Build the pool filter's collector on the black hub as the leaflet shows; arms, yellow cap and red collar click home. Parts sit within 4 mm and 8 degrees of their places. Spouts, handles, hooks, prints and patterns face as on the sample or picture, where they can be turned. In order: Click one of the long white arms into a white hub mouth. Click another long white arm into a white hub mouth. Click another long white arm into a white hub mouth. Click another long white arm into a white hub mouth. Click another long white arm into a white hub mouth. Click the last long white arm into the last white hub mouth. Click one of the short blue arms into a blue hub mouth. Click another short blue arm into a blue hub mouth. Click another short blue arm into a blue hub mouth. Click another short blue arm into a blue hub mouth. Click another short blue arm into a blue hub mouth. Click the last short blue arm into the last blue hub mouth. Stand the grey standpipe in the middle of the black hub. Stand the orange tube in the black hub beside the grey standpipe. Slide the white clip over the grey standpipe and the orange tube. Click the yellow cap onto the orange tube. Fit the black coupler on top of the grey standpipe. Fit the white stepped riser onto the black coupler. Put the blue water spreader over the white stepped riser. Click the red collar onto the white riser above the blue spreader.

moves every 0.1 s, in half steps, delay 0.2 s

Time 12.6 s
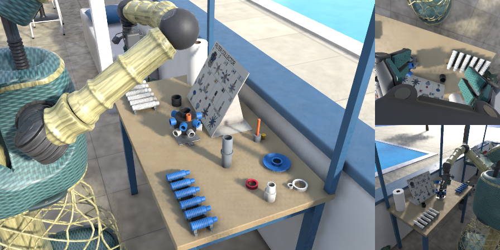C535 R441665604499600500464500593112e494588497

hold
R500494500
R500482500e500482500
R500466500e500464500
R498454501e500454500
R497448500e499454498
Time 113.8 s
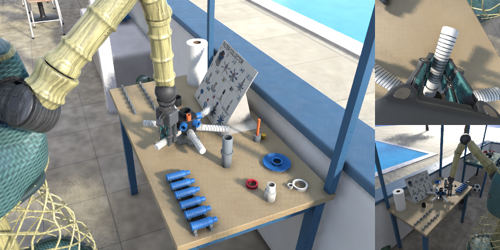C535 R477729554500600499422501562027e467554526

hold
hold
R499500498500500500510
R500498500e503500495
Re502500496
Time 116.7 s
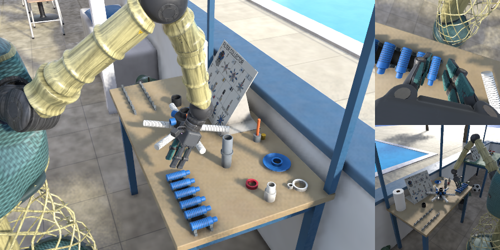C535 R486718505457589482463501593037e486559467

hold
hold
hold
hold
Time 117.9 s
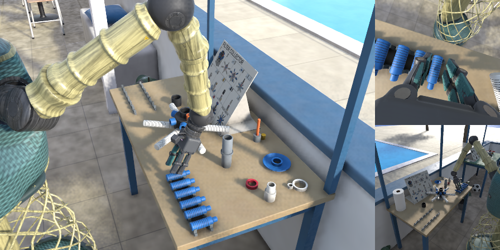C535 R486726505457588482463501593037e491565470

R498520501e509514508
Re504506502
R500502500
hold
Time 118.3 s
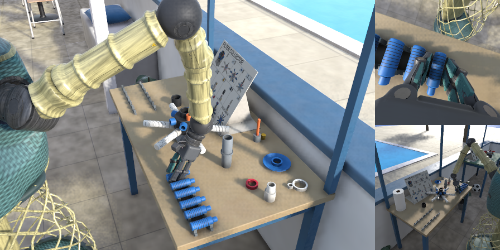C535 R486735505457588482463501593037e495572473

R497500500500500500463
hold
hold
hold
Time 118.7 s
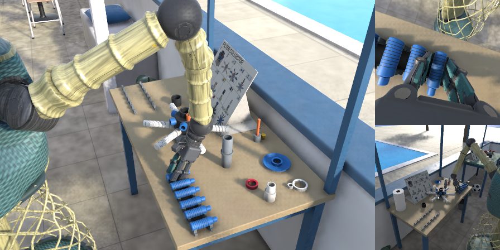C535 R486735505457588482463501593031e495572473

hold
hold
R500488500
R500476500
R501460502500498500500
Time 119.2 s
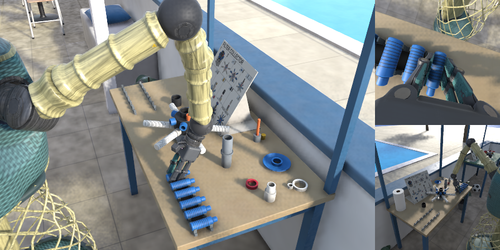C535 R486735505457588482463501593028e495572473

R501448504500494500500
R509450516500482500500e479468503
R518462527500468500500e487482522
R529474539499452498500e493492543
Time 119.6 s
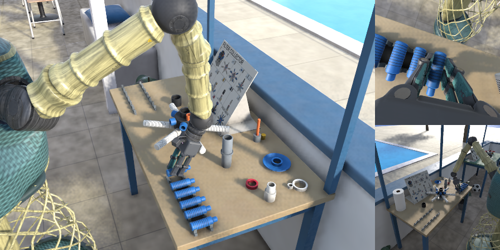C535 R487726505458589481460500592028e490564471

R537480548499440498500
R540480552500434500500
R543476555500430500500
R546476555502430499500e491496556
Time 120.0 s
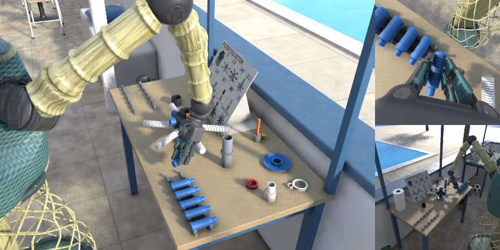C535 R494720514468588466428501570028e489563483

R546478558502428499500e488496547
R544478557500428500500e487494546
R547478557500428500500e486492542
R546476558502428499500e485490534
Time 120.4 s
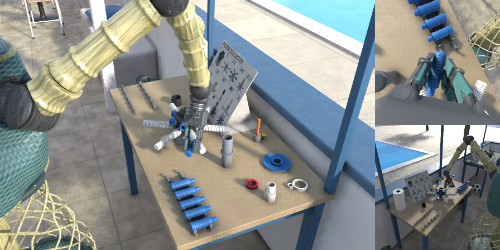C535 R504715527489588455403500523028e486562494

R544478557502430499500e486490526
R544478557502430499500e486490520
R543478555500430497500e489490512
R539480551500436497500
